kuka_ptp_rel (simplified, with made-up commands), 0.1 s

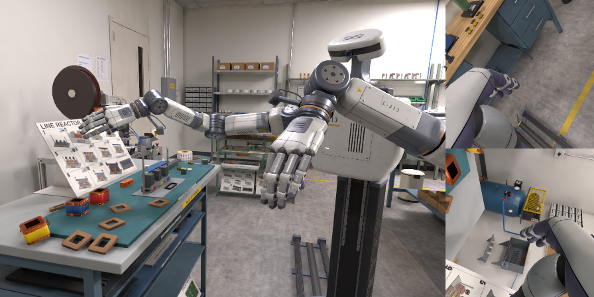R joints 64 68 -42 77 45 -48 -38, 674 -636 1098, 41 -75 -51, 89 45 5, 96, tips 15 -12 123, 21 106 124, 4 106 125, -13 107 122, -28 104 102. L joints 82 21 -59 88 48 -97 53, 645 74 1059, 0 0 -100, -100 0 0, 96, tips 15 12 123, 21 -106 124, 4 -106 125, -13 -107 122, -28 -104 102. Torso joints 649. Base. Camera 1085 316 1223, -73 -66 -18, -68 74 2

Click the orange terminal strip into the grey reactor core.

R: PTP_REL {A1 3.78, A2 0.58, A3 -3.88, A4 -3.22, A5 5.56, A6 -3.14, A7 -1.58}
L: PTP_REL {A1 -0.03, A2 0.07, A3 0.02, A4 0.10, A5 0.01, A6 0.00, A7 0.02}
